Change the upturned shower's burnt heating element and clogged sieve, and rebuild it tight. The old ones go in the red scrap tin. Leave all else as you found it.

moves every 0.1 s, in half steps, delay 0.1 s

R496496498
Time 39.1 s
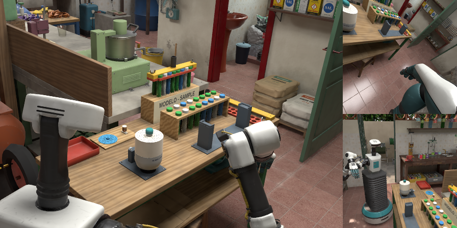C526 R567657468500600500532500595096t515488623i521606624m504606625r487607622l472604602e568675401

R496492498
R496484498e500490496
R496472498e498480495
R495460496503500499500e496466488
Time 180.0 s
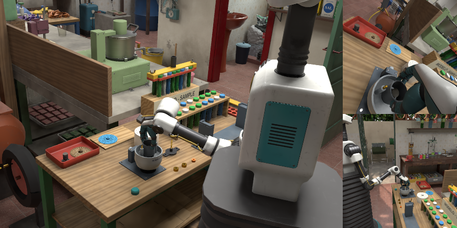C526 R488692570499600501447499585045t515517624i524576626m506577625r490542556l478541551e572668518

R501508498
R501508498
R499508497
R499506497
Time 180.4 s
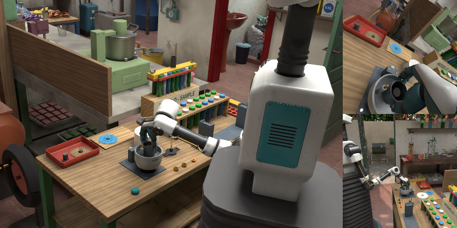C526 R488693570499600501447499585045t515517624i524576626m506577625r490542556l478541551e573668518

hold
hold
R501498498
hold
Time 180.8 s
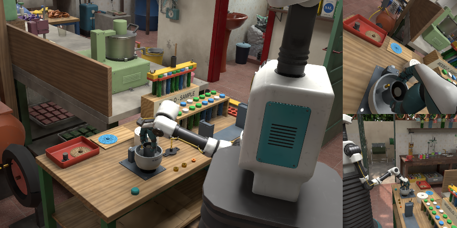C526 R488694570499600501447499585045t515516624i524576626m506576625r490542556l478541551e573668518

Rt501513498i500493499m500494499
R499498497500498500500t500505500i500498500m500498500
R499498497500496500500t500499500i500501500m500501500
R501496498500498500500t500497500i499503500m500503500
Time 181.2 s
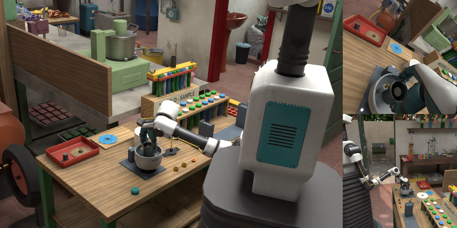C526 R488694570499600501447498585046t515515624i524577626m506577625r490542556l478541551e573668518

R501492498500502500500t500496500i500505500m500505500
R501472498t500494500i500507500m500507500r500500503l500500503
R501450503t500496500i500505500m500504500r500499504l500499503
R513438521502504501500t500498500r500498507l501498506
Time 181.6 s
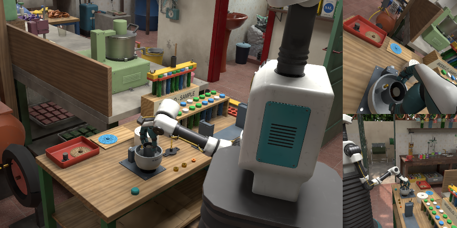C526 R489690570499600501447499585059t515510624i524584626m506584625r490542559l478541553e572668519

R531446545500508500500t500508500i500494500m500494500r500498507l501498507
R553468572500514500500t500513500i500489500m500488500
R565492590500516500500t500512500i500488500m500488500
R572514599500518500500t500511500i500488500m500488500
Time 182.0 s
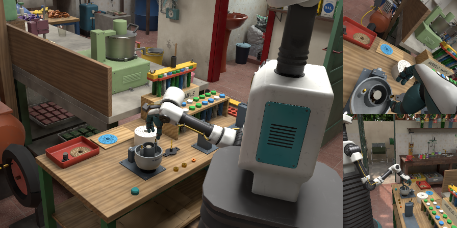C526 R495684580499600501453498588042t515518624i524576626m506575625r490540565l479539560e577664530

R570530598500520500500t500501500i500498500m500499500
R563546589500520500500t500507499i499495499m500496499r500501499l500500498
R555558577500518500500t500499500i500498500m500499500r500501500l500500499
R539562553502512501500t500506499i500494499m500495499r500500499
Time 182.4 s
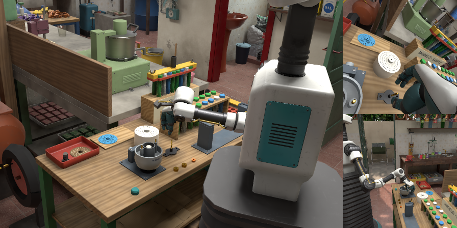C526 R508691599499600501464499593028t515526624i523568625m506569625r490540565l479539559e593652547

R524556532503508499500t500501500i500499500m500498500r500500501l500500501
R509534510t500506499i500498499m500498499r500499500l501500500
R502512501t500498500i500501500m500501500r500500501l500500501
Rt500504499i500498500m500498500r500500499l500500499
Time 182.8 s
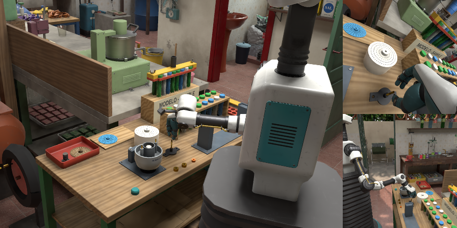C526 R513700605500600502469498595021t515529624i524565625m506566624r490540566l479539559e595652547

Rt501510498i499495499m500495499r500500497l500500498
Rt501515496i499492498m500493498
R499514497t499495502i500503501m500503501r500500502l500500501
R499546497t499490503r500500502
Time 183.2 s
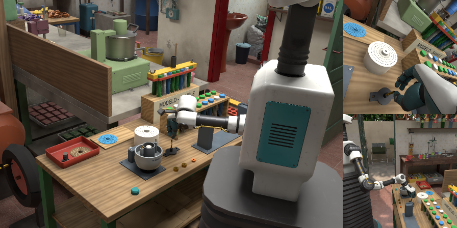C526 R513700605500600502469498595005t516539621i523559624m506560623r490540563l479539557e595652547

R499572497r500500502
R499582497
R499564497t500506500i500494500m500495500
R499536497i500494500m500495500
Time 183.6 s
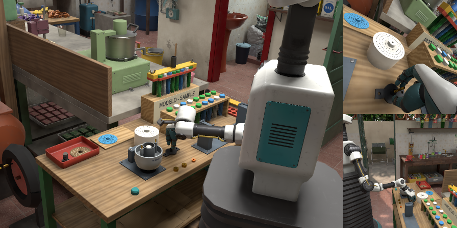C526 R513714605500600501469499595023t515528625i523566626m506566625r490540566l478539559e591657541

R498510499t500507500i500494500m500495500
Rt500505500i500494500m500495500
Rt500505500i500494500m500495500
Rt500502500m500495500
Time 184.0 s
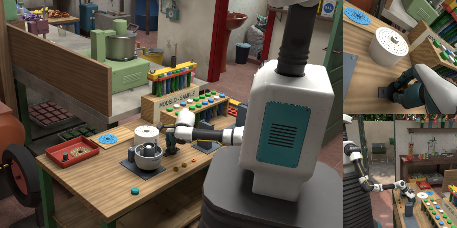C526 R512717605500600502469498595009t515535625i524558626m506560626r490540566l478539559e589659538

Rt500505498i500496498m500498499
Rt501512495i499494497m500496497r500501498l501500498
R502496496t502519493i498492496m500494496r500500497
R499488497i498492497m499493496r500500497l501501497
R497470497i498491497r500500497
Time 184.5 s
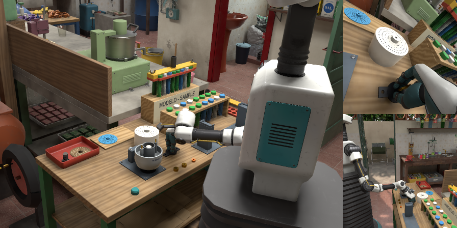C526 R513718605500600502469498595005t515537624i524556625m507558625r490540564l479539558e589659538

R493446497r500500497l501500498
R479416489m500493497r500500497l500500498
R461394479r500500497l500500498
R442384467
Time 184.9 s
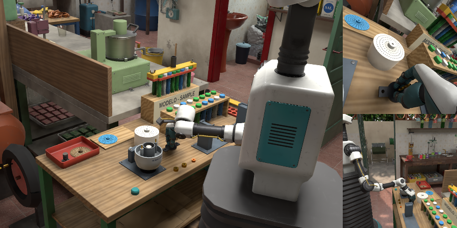C526 R510706604500600502469498595004t515538624i524556626m506558625r490540560l479540555e590656542

R432392455498502499500r500501497l500501498
R428400440
R427410424500502500500
R439424407r499501499l500501498
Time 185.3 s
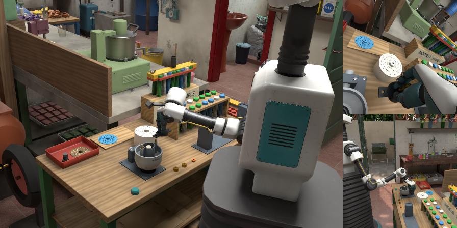C526 R499688596500600501470498595005t515538624i524556626m506558625r490541557l479541553e580658541

R451440393500502500500
R471468393
R483496404r500502499
R496526438
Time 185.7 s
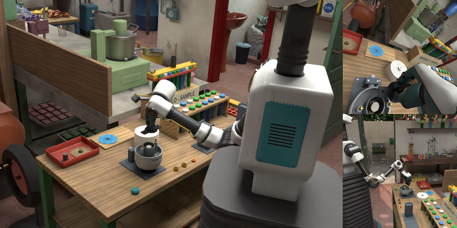C526 R489676575499600502471498596005t515538624i524556626m506558625r490542556l478542551e562666520

R500540470
R503532493
hold
hold
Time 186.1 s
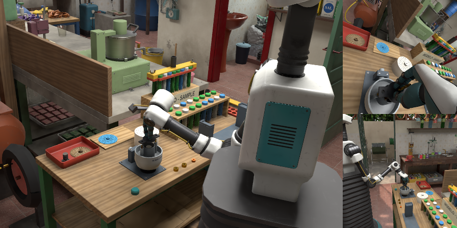C526 R489683569500600502471498596005t515538624i524556626m506558625r490543556l478542551e563668515

hold
R498496495
R498498495500498500500
R497500497500494500500
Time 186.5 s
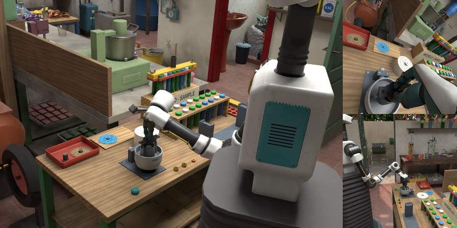C526 R489683569500600502471498596005t515538624i524556626m506558625r490543556l478542551e563668515

R499502497
R501504498
R502506496
R500508496
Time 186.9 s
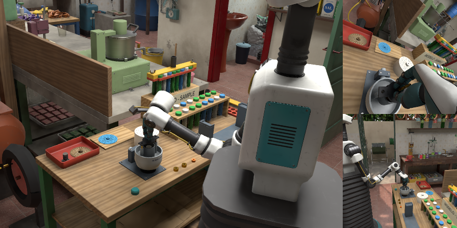C526 R488684569500600502468498595005t515538624i524556626m506558625r490543556l478542551e564668515

R499508497
R501508498
R501508498
R501508498
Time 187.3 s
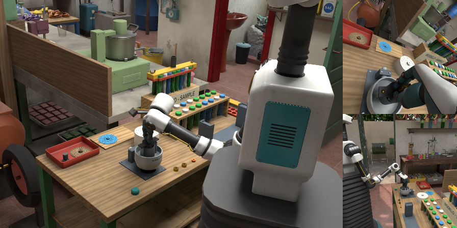C526 R488686569500600502468498595005t515538624i524556626m506558625r490543556l478542551e565668514

R501508498
R501506498
R501504498
hold
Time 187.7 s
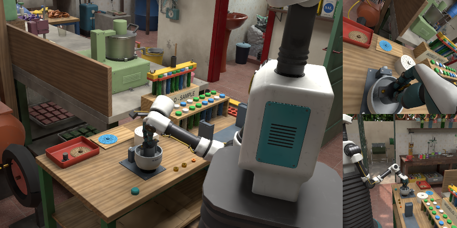C526 R488688569500600502468498595005t515538624i524556625m506558625r490543556l478542551e565668514

hold
R499506497t503520492i497489495m500491496
R499514497t504526489i497486494m500488495
R501520498t504527488i497486494
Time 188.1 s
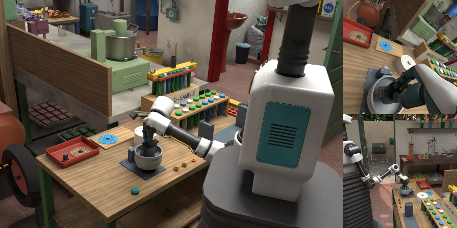C526 R488688569499600502468498595004t515538624i524556625m506558625r490543556l478542551e565668514

R501526498m499488494
R499528497
R498526499i496487495
R498512499
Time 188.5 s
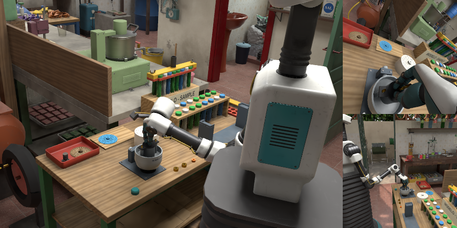C526 R488689569498600502468497595003t515539624i525555625m506558625r490543556l478542551e566668514

R500498500
R500496500
hold
hold
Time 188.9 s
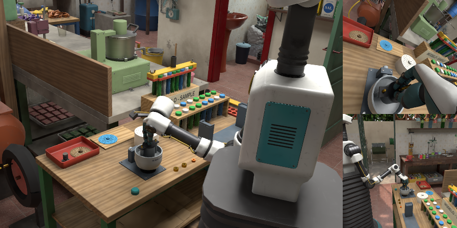C526 R488689569500600501468499595003t514538624i524555625m505558625r490543556l478542551e566668514

R502496496
R501496498500500500500
hold
R501496498
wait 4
Rt503525489
R501496498500498500500t501512496i499494498m500494498
R500496500t500499500i500501500m500501500
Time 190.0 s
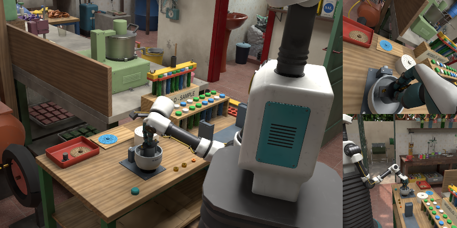C526 R488689569499600501468499595003t514539624i524555625m505558625r490543556l478542551e566668514

Rt500498500i500502500m500502500
R501490498500502500500t500496500i500504500m500505500
R501464498t500491500i500511500m500510500r500498502l500499502
R501434498t501497500i499505500m500504500r500498504l500499504
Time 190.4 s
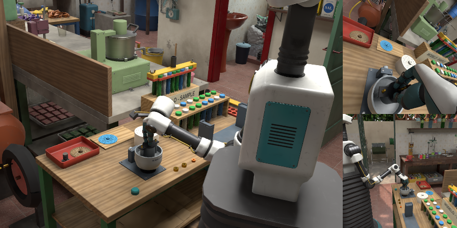C526 R488688569500600501468499595009t514535624i524558626m505561625r490543556l478542551e566668514

R501418498t501493500i499508500m501505500r500499503l500499503
R505426498i500504500m501501500r500499506l501499505
R526468504500504500500
R551516513500508500500r500500504l500500503
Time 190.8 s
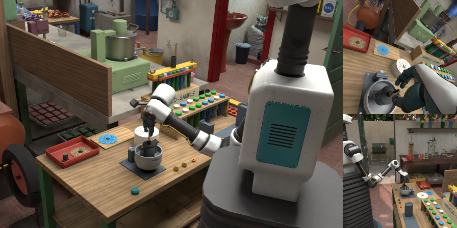C526 R489674569499600501468498595026t515527624i524567626m506568625r490541562l478540556e562666518

R580564520501514498500r500500502l500500502
R594586524500518500500r500500502
R603598523500524500500
R599598522500524500500l501500501
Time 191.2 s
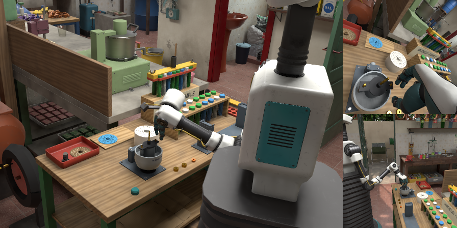C526 R502684573500600501476499597027t515526624i524568626m506568625r490541565l478540558e578667522

R595602522500524500500
R587602521502522501500l500499501
R568592518500518500500
R546572510501510498500
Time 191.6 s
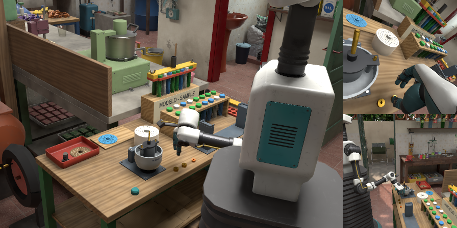C526 R521705578499600501492499600027t515526624i524568626m506568625r490541566l479539559e599664525

R522542505
R507516499500502500500l501500500
hold
hold
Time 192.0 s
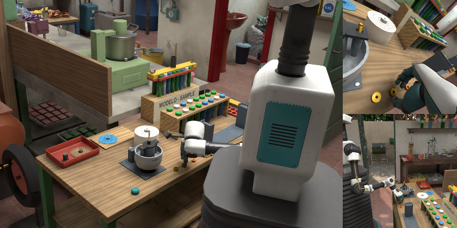C526 R527715579500600501497499600027t515526624i524568626m506568625r490541566l479539560e604663524

hold
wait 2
R496496500
hold
R496498500
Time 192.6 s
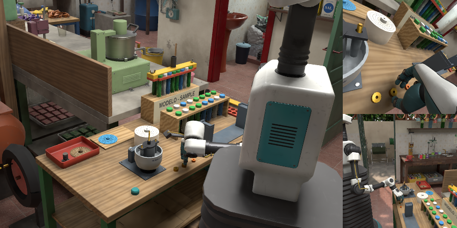C526 R527715579500600501497499600027t515526624i524568626m506568625r490541566l479539560e603663524

R498498499
hold
hold
R499516497
R499532497t500504500i500494500m500495500
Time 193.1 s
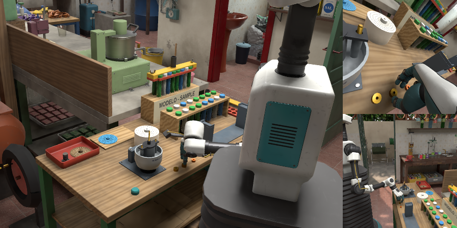C526 R527715580500600501497499600027t515526624i524568626m506568625r490541566l479539560e603663524

R499530497
R498514499t500504500i500494500m500495500
Rt500504500i500494500m500495500
Rt500504500i500494500m500495500
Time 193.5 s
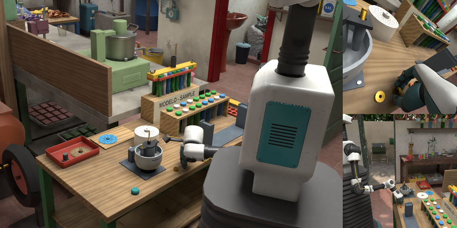C526 R527720580500600501497499600017t515530624i524562626m506563625r490541566l479539560e602664522

Rt500499500m500501500
Rt500507498i499497498m500498498l500500499
Rt501514496i498495498m500495498r500500497l500500498
Rm500495498l501500497
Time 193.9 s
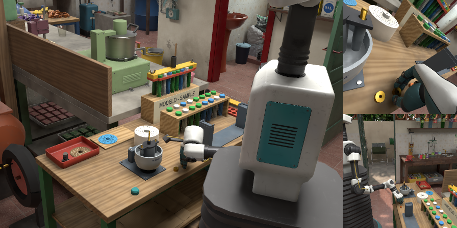C526 R527720580500600501497499600015t515530624i524559626m506561625r490541565l479539559e602664522

R499494497i499494498m500494498r500500497
R498474499502494501500r500500497l501501497
R496448498502482501500
R489416500500460500500m499494498r500500497l500500498
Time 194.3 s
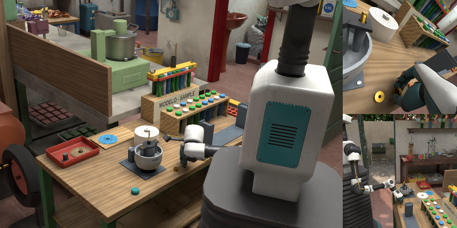C526 R526717580499600502494498600014t515531624i524559625m507561625r490541561l479539556e602664522

R481396499501440498500r500500497l500500498
R468398498501430498500t502513496l500500498
R461416495500432500500i498494498m500494497r500501497l500501498
R453426493498432499500t502514496i498493498m500493497
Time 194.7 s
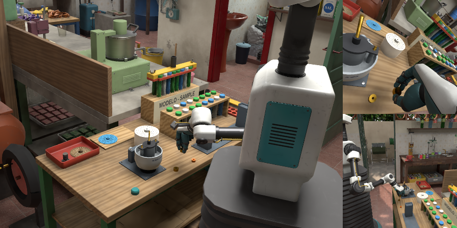C526 R523699580499600502457498590013t515532624i524559625m506561625r490540558l479540553e612652538

R433428489498424499500t502516495i498492497m500492497l500501499
R414428488498414499500i499491497r499501499l500501499
R409448490499424502500
R412464494499440502500r500502499l500501499
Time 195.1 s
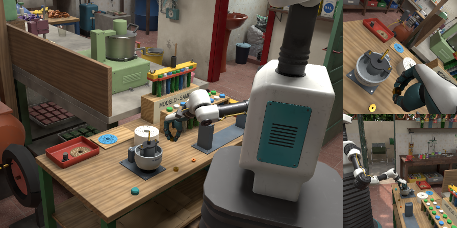C526 R510686578499600501417499556013t515532624i524559625m506560625r490542556l478541551e612630559

R421484491499456502500
R440498493500468500500
R464510494500482500500
R482508497500492500500
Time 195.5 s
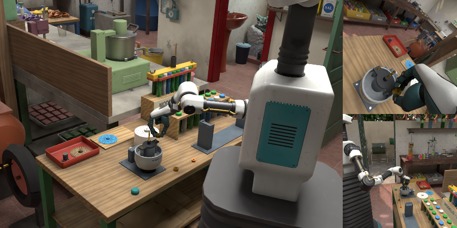C526 R496684577499600500405499530012t515532624i525558625m506560625r490543556l478542551e599644554

hold
hold
hold
hold
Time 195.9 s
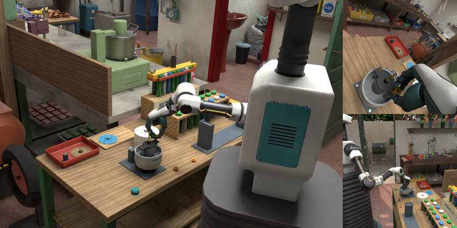C526 R495685577499600500404499529012t515532624i525558625m506560625r490543556l478542551e598645553

hold
hold
R501498498
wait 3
R499498497
R498502495
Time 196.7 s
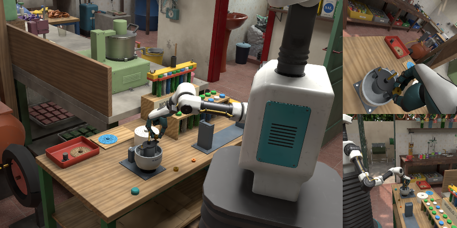C526 R495685577499600500404499529012t515532624i525558625m506560625r490543556l478542551e598645553

R498506495
R497508497
R498508499
R499508497
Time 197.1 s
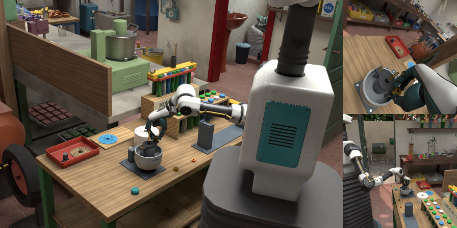C526 R495687576499600500404499529012t515532624i525559625m506560625r490543556l478542551e597647552

R499506497
hold
hold
R499500497500524500500
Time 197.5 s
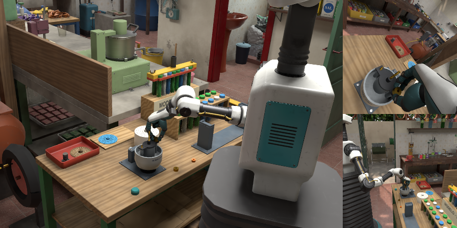C526 R495688576498600500404498529012t515532624i525558625m506560625r490543556l478542551e597647551

R499500497500546500500
R499500497500562500500
R499500497500558500500t502512497i498494498m500495498
R499498497501538498500t501504499i499498499m500498499
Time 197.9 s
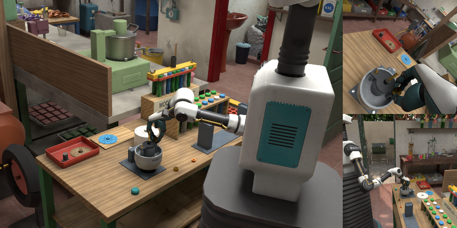C526 R495688576498600501420498559012t514532624i525558625m506560625r490543556l478542551e592657541

R501498498501514498500t500499500i500501500m500501500
R499498502501492498500t501497500i500503500m500503500
R495498502499482497500t501495500i500505500m500505500
R478496500498484499500t501493500i500510500m500507500r500498504l500498504
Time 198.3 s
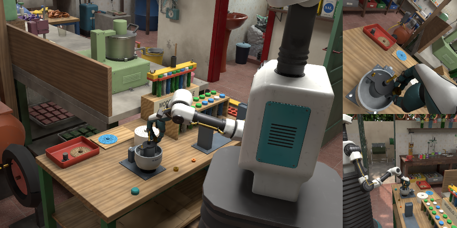C526 R495688577499600501421498562017t515529624i525561626m506562625r490543556l478542551e591658539

R461496495t500494500i499508500l500499503
R454496501t500497500i499504500r500498507l501498506
R460496512r500500504l501500503
R478496528t501506499r500500504l500500503
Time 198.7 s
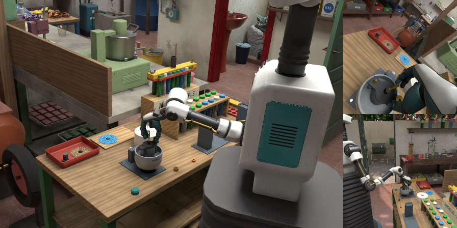C526 R489688577499600500418500557036t515517625i524569625m506568625r490541562l478540556e584659538

R494498536t499508499l500500502
R516498535t497508499r500500502
R532498526503500499500t492508499
R540498508t489503500r500499501l500500501
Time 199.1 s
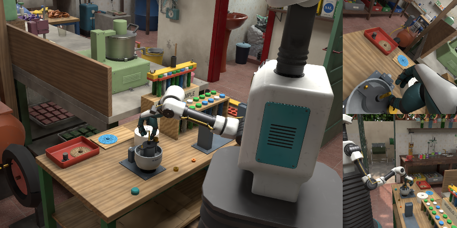C526 R488688582499600500418499558026t522528624i524569625m506569625r490541565l478540558e582658541

R538498486t491497500r500499501
R522496468t495495501
R503494460t498495501l501499501
R482496464t502496501
